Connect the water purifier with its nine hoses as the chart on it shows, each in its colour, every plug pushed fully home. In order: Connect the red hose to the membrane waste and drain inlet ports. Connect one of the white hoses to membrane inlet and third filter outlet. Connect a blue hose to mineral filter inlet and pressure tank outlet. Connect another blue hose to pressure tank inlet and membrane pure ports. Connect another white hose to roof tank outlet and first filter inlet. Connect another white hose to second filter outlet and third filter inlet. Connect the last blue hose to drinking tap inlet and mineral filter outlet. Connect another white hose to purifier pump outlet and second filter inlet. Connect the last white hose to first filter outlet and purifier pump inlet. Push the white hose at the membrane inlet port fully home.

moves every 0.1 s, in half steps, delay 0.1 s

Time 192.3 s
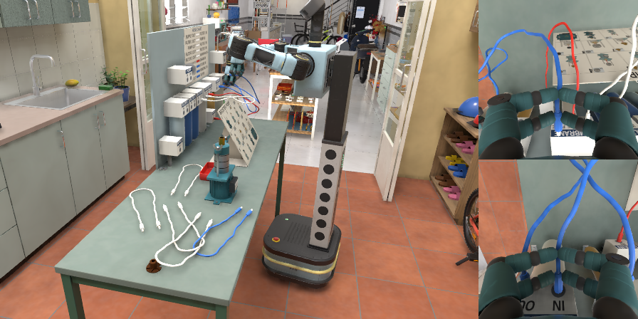C523 R490624821497600501479500402002t519490607i519508606m481512607r481487607e569567827 L502597750500600500475500403000t518507607i519493607m481489607r481511607e506548674

R509492495i500507502m500505502r500495502 L492498503
R517484491i500502500m500501500 L477500509
R534476481i500499500r500501500 L456506519e502504524
R550468468m500499500r500501500 L439516523e501512534
R569454458 L429538525502502500500e499522536
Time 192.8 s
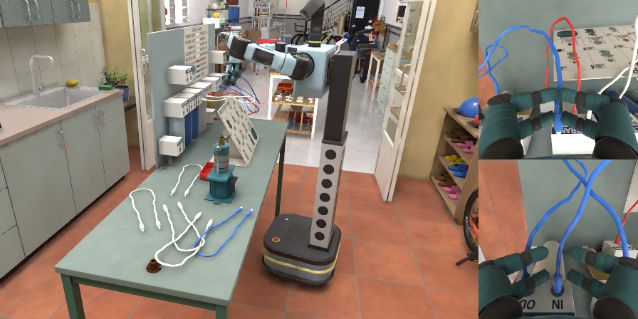C523 R493623820497600501479500402023t519481609i519520609m481520609r481480609e571566829 L498597752500600500475500403000t518507607i519493607m481489607r481511607e506548676

R580440456 L428562521e499532535
R582420464 L441584511e496544525
R576404479498502500500 L456598501e494550513
R560394497 L473598494e494548501
R544396512 L484586490
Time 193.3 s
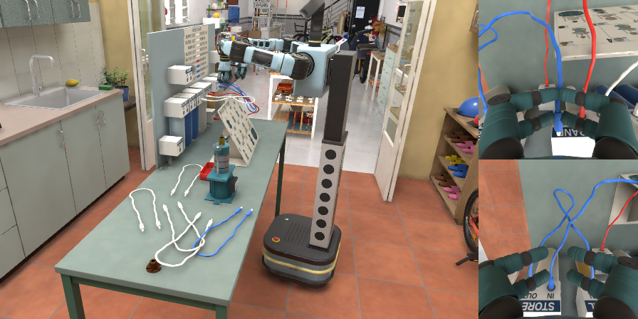C523 R508609813495600501479500402022t519481609i519519609m481519609r481481609e583560836 L485611756501600500474500403000t518507607i519493607m481489607r481511607e505555682

R529414516 L493560491
R520438513 L497536492
R511464506 L499518494
hold
R502492500 L501502496500500502500
